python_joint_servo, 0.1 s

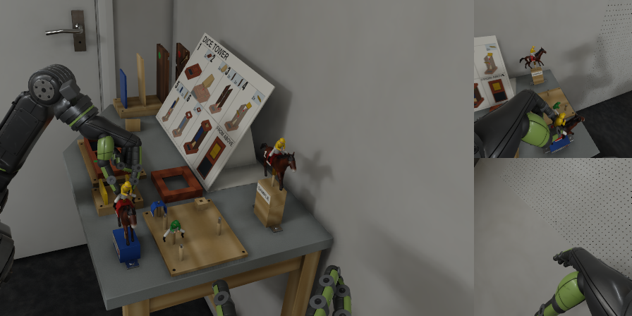R joints 52 21 -35 137 12 -56 119, 414 26 309, 23 96 14, 90 -26 34, 96, tips 15 -12 123, 21 106 124, 4 106 125, -13 107 122, -28 104 102. L joints -39 60 95 122 109 -101 38, 240 429 153, 11 -52 -84, -97 -26 4, 3, tips 17 -33 124, 16 -56 125, 6 -45 63, -10 -43 56, -22 -42 51. Torso joints 282. Camera 291 -293 655, 18 84 -51, 98 -15 10
right.servo_j([0.900, 0.361, -0.610, 2.396, 0.212, -0.970, 2.076])
right.gripper.move(0.096)
right.move_thumb(0.015, -0.012, 0.123)
right.move_index(0.021, 0.106, 0.124)
right.move_middle(0.004, 0.106, 0.125)
right.move_ring(-0.013, 0.107, 0.122)
right.move_little(-0.028, 0.104, 0.102)
left.servo_j([-0.672, 1.053, 1.664, 2.121, 1.896, -1.769, 0.660])
left.gripper.move(0.003)
left.move_thumb(0.017, -0.033, 0.124)
left.move_index(0.016, -0.056, 0.125)
left.move_middle(0.006, -0.045, 0.063)
left.move_ring(-0.010, -0.043, 0.056)
left.move_little(-0.022, -0.042, 0.051)
torso.move(0.282)

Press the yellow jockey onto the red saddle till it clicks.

left.servo_j([-0.667, 1.044, 1.652, 2.120, 1.897, -1.763, 0.634])
left.gripper.move(0.000)
left.move_thumb(0.019, -0.048, 0.120)
left.move_index(0.019, -0.041, 0.119)
